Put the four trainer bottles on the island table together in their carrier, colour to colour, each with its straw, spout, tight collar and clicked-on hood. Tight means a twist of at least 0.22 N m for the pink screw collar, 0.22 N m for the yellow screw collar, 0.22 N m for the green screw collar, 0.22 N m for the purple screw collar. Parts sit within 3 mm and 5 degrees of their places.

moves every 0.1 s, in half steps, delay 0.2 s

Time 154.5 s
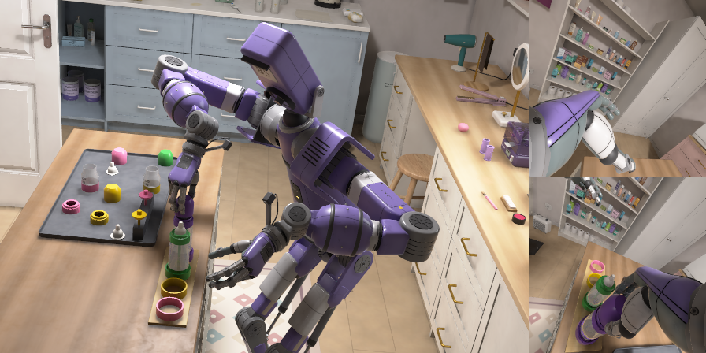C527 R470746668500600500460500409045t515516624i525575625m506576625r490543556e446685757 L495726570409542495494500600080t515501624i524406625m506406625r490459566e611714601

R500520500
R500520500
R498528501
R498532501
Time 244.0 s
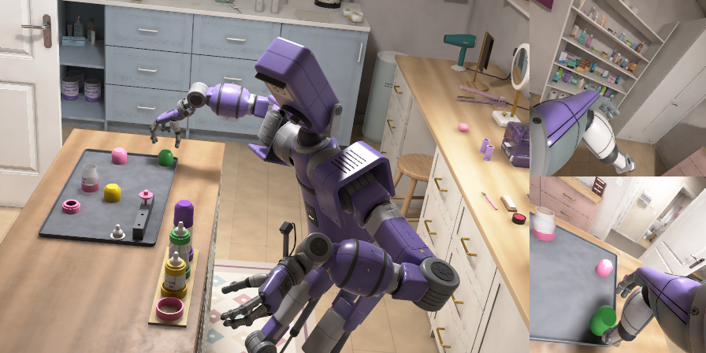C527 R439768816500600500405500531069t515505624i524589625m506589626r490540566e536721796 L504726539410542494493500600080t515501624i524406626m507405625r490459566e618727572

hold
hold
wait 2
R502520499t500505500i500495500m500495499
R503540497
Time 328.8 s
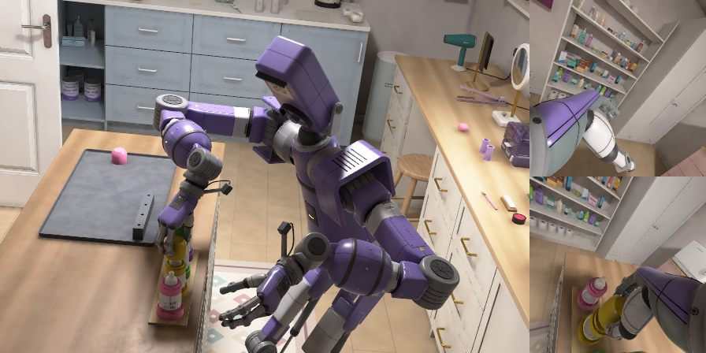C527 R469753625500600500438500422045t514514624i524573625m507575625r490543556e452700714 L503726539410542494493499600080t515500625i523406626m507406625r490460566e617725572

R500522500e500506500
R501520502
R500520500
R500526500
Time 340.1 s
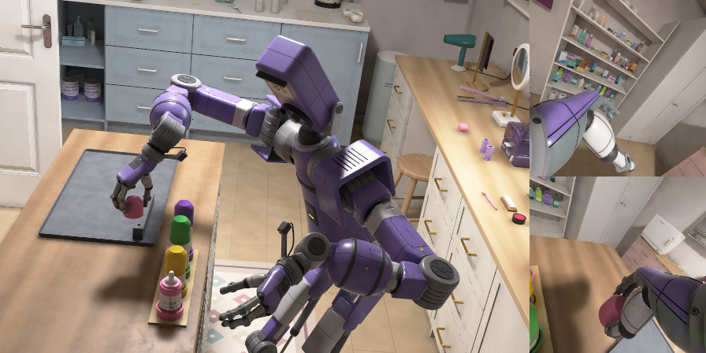C527 R439743654500600501420500440047t515515624i524576625m506577625r490543555e457694745 L503726539410542493492499600080t515500625i523406626m507406625r490460566e617725572

R555494408497480499500e486488415
R557494407499482498500e490492409
R557494407500482500500e496492406
R556496405498480501500e503488408
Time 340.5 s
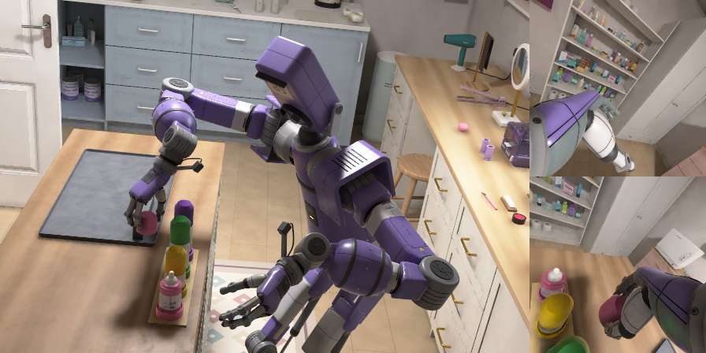C527 R451742634500600501429501429047t515515624i524576625m506577625r490543555e453691726 L503726539410542493492499600080t515500625i523406626m507406625r490460566e617725572

R556498405498480501500
R556498410498480501500
R550506421500480500500
R536518442500486500500
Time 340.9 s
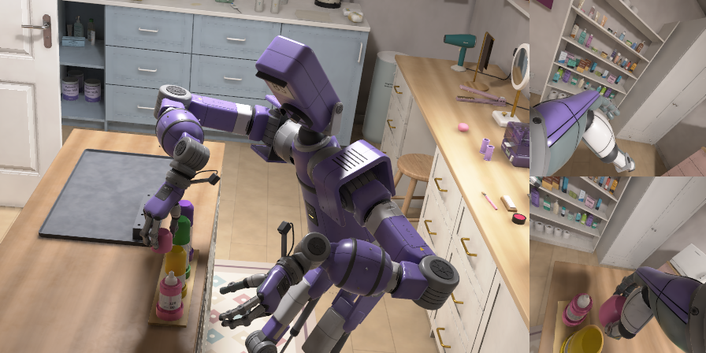C527 R463741614500600500440500420047t515515624i524576625m506577625r490543555e455690706 L503726539410542493492499600080t515500625i523406626m507406625r490460566e617725572

R522526465
R509518485
hold
hold
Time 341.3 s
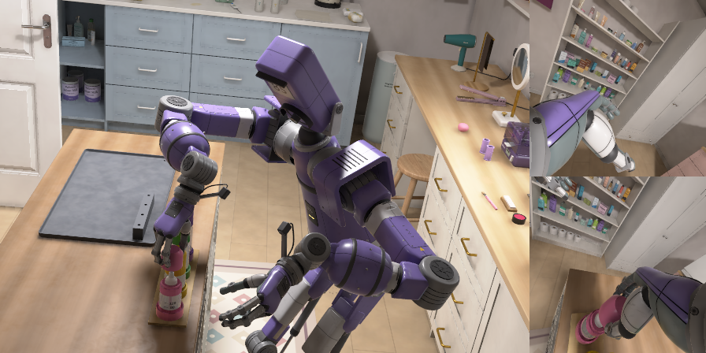C527 R469745605500600501445501416047t515515624i524576625m506577625r490543555e457692696 L503726539410542494493499600080t515500625i523406626m507406625r490460566e617725572

R500500500
hold
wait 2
R500514500t502522496i498488498m500489497r500500501
R500528500t503534491i498482496m500483495e498510501
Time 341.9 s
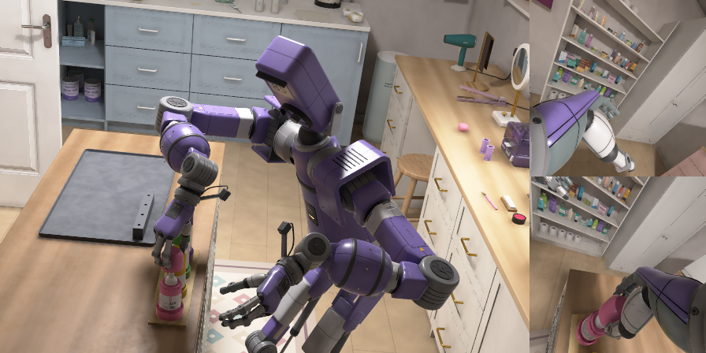C527 R469745605500600500445500416047t515515624i524576625m506577625r490543555e457693696 L503726539410542494493499600080t515500625i523406626m507406625r490460566e617725572

R500536500t504536490i498481496e499512498
R500536500t504537490i498481496m499482495
R500536500
R500534500t503537489
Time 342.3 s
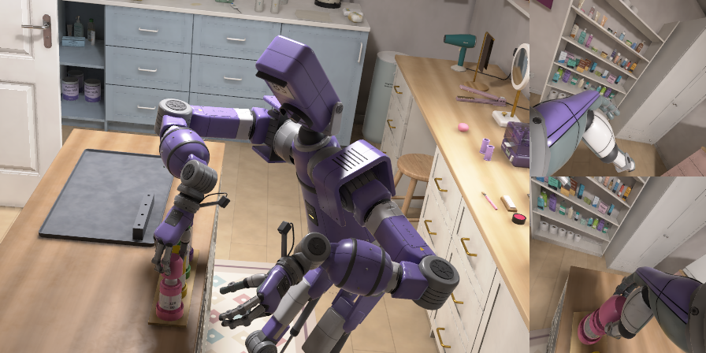C527 R469752605500600500445500416045t516516624i524575625m506577625r490543556e456695696 L503726539410542494493499600080t515500625i523406626m507406625r490460566e617725572

R500526500
R500520500
R500518500
R500522500
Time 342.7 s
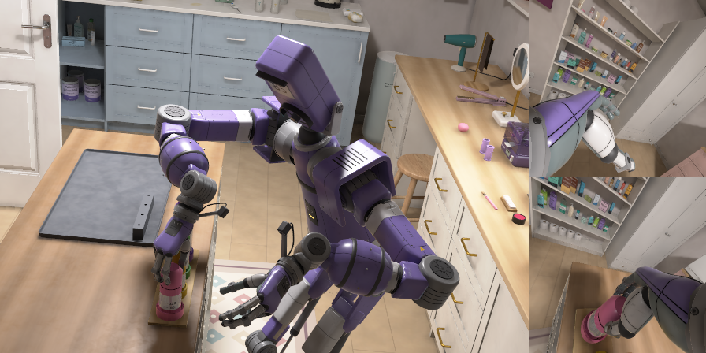C527 R469758605500600500445500416045t516516625i524575625m505576625r490543556e456699696 L503726539410542494493499600080t515500625i523406626m507406625r490460566e617725572

R500528500
R498534501
hold
hold
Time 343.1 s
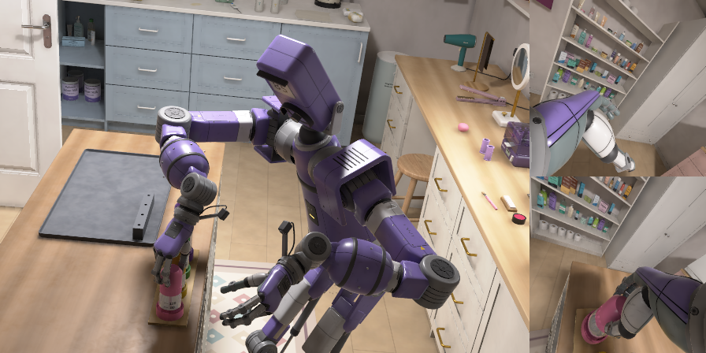C527 R469759604499600499445499416044t516515624i523574625m505576624r490543556e456700696 L504726539410542494493499600080t515500625i523406626m507406625r490460566e617725572

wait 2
R499514503t501520497i499491499m500492499
R499502503t500501500i500500501m500499500
R500502500t500499500i500501500m500501500e500492500
R501502502t500499500i500501500m500501500
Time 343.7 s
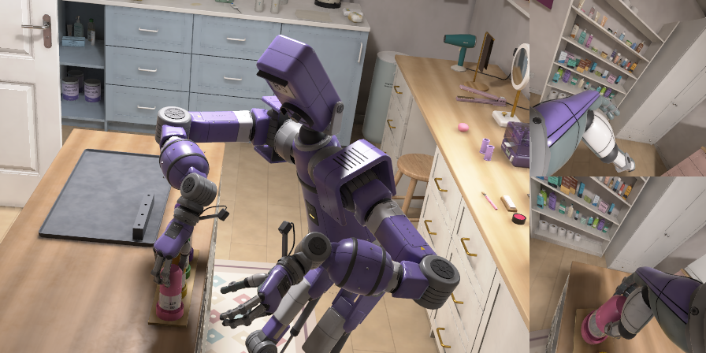C527 R469759604500600500445500416045t516515624i523575625m505576625r490543556e456700696 L503726539410542494493499600080t515500625i523406626m507406625r490460566e617725572

R501502502t500499500i500502500m500502500
R501498502t500498500i500502500m500502500
R499480503t500493499i500509499m501509500r500499504
R496454506t500489500i500514500m501514501r500499505
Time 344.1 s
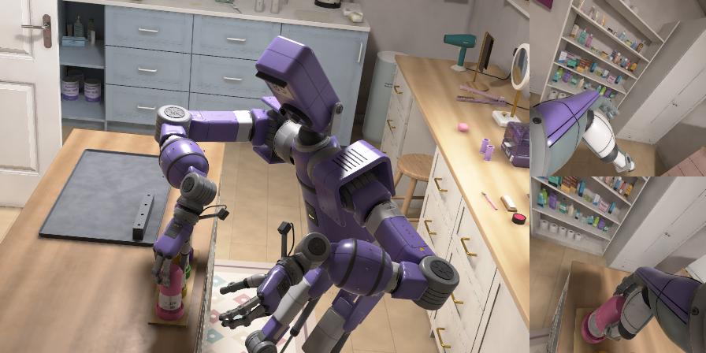C527 R469759605500600500445500416050t516512625i523577626m505578625r490543556e456699696 L503726539410542494493499600080t515500625i523406626m507406625r490460566e617725572

R488432518t499488500i500515500m501515501r500499505
R479424537m501509500r500499505
R468424554r500499505e491456567
R462432565e492464575
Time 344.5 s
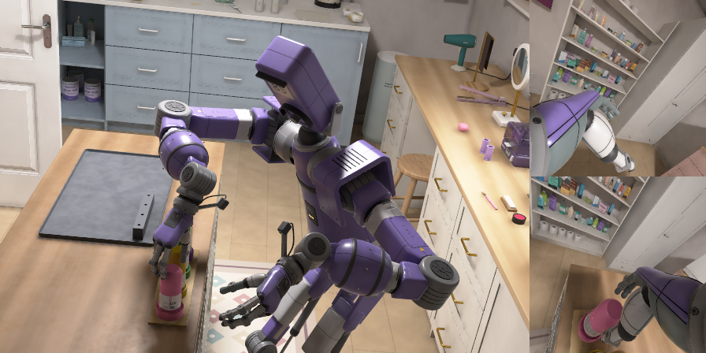C527 R467746609500600500445500416079t515500624i524593626m506594626r490541562e455693701 L503726539410542494493499600080t515500625i523406626m507406625r490460566e617725572

R460440571e494474580
R460442571t500501500e497480581
R461444568e503482576
R465448562e506482567
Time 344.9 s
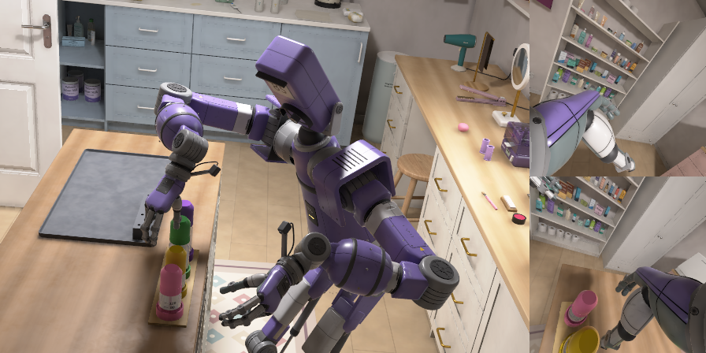C527 R459733622500600500445500416081t515499624i524594625m507595625r490541566e454686718 L503726539410542494493499600080t515500625i523406626m507406625r490460566e617725572

R474458547
R481472532
R489490515
R497496503
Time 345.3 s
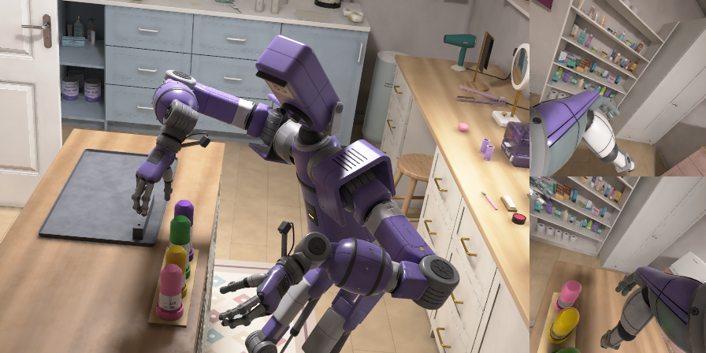C527 R453723634500600500445500416080t515499624i524594625m507595625r490541566e455684729 L503726539410542494493499600080t515500625i523406626m507406625r490460566e617725572

hold
hold
hold
hold
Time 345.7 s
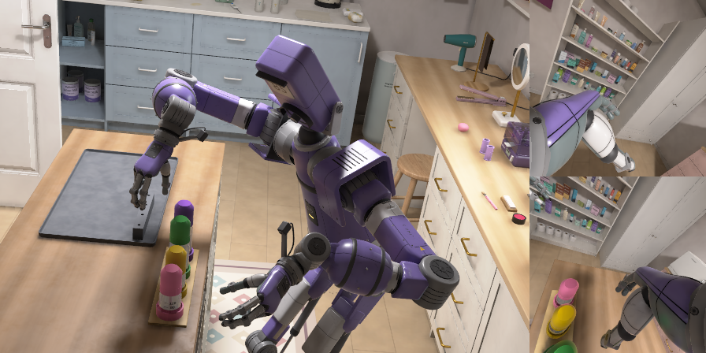C527 R452722635500600500445500416080t515499624i524594625m507595625r490541566e455684730 L503726539410542494493499600080t515500625i523406626m507406625r490460566e617725572

hold
hold
hold
hold
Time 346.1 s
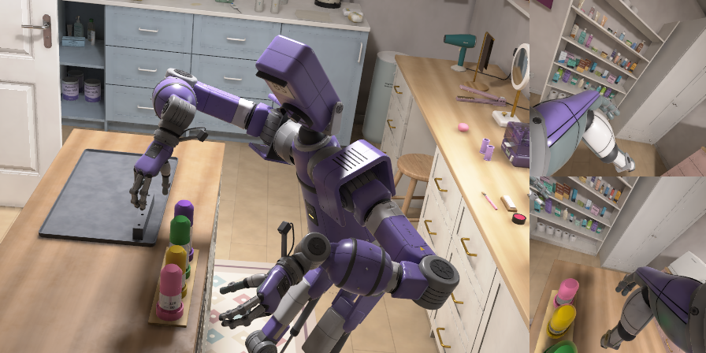C527 R452722635500600500445500416080t515499624i524594625m507595625r490541566e455684730 L503726539410542494493499600080t515500625i523406626m507406625r490460566e617725572

hold
hold
hold
hold
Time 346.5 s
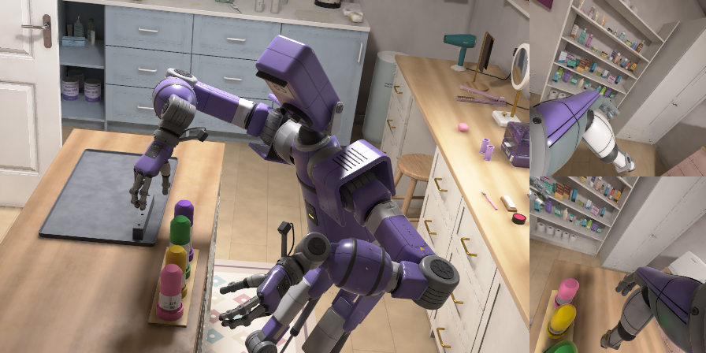C527 R452722635500600500445500416080t515499624i524594625m507595625r490541566e455684730 L503726539410542494493499600080t515500625i523406626m507406625r490460566e617725572

done
